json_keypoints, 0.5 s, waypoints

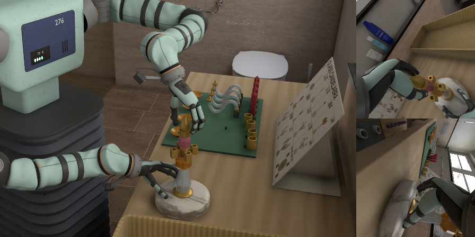R 468 34 37, 80 14 -59, -11 99 8, 79, tips 4 -6 104, 14 87 104, 3 85 105. L 504 37 243, -1 -1 -100, -100 4 1, 43, tips 13 -11 105, 20 -67 105, 6 -67 105. Base. Camera 1036 -834 818, -47 74 -48, 84 55 2
{"right": {"points": [372.4, 18.1, 107.7, 473.8, -14.5, 33.6, 462.5, 83.4, 41.0], "thumb": [3.9, -5.8, 103.6], "index": [13.8, 86.6, 104.4], "middle": [2.9, 84.6, 105.5]}, "left": {"points": [505.0, 38.7, 362.8, 472.1, 38.5, 243.2, 535.0, 35.8, 242.4], "thumb": [12.6, -11.4, 104.6], "index": [19.7, -66.8, 105.2], "middle": [5.8, -67.0, 105.3]}, "base": [0.0, 0.0, 0.000]}

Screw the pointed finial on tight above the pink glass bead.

{"right": {"points": [374.9, 17.1, 102.0, 475.6, -15.7, 27.3, 464.5, 81.8, 34.3], "thumb": [12.5, -6.2, 104.5], "index": [17.8, 85.5, 105.1], "middle": [3.1, 84.4, 105.4]}, "left": {"points": [506.8, 37.1, 362.9, 488.4, 22.8, 243.0, 523.4, 50.9, 242.7], "thumb": [12.7, -20.7, 104.7], "index": [19.7, -57.2, 105.3], "middle": [5.8, -57.3, 105.3]}, "base": [0.2, -0.1, 0.000]}
